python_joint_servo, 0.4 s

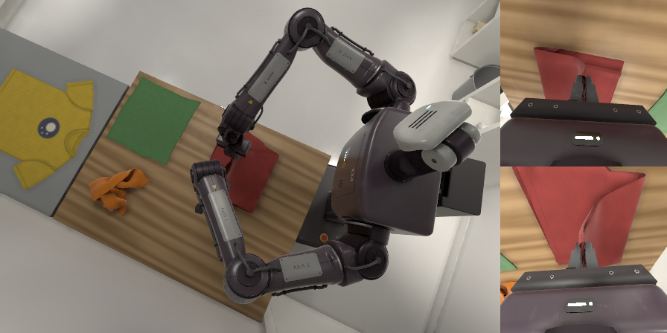R joints 108 17 -117 93 -58 22 89, 481 -7 961, -7 18 -98, -98 17 10, 7. L joints 107 26 -117 89 -72 22 52, 504 127 961, -11 -4 -99, 98 -18 -10, 5. Torso joints 754. Base. Camera 368 223 2011, 5 -19 -98, -97 -26 0
right.servo_j([1.886, 0.293, -2.037, 1.622, -1.012, 0.385, 1.554])
right.gripper.move(0.007)
left.servo_j([1.874, 0.451, -2.049, 1.554, -1.252, 0.388, 0.904])
left.gripper.move(0.005)
torso.move(0.754)
base.move(0.000, 0.000, 0.000)

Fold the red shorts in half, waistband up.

right.servo_j([1.821, 0.200, -2.123, 1.381, -0.981, 0.519, 1.437])
right.gripper.move(0.008)
left.servo_j([1.783, 0.275, -2.115, 1.240, -1.261, 0.499, 0.770])
left.gripper.move(0.002)
torso.move(0.753)
